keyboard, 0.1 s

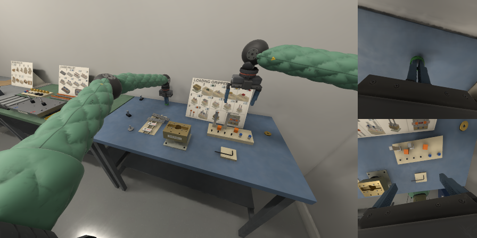R 291 271 521, 0 100 0, 97 0 -23, 110. L -112 513 962, 0 100 1, 95 0 -31, 5. Base. Camera 542, 0 59 81, 100 0 0

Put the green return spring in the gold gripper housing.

L> d5 r11 s17 z5
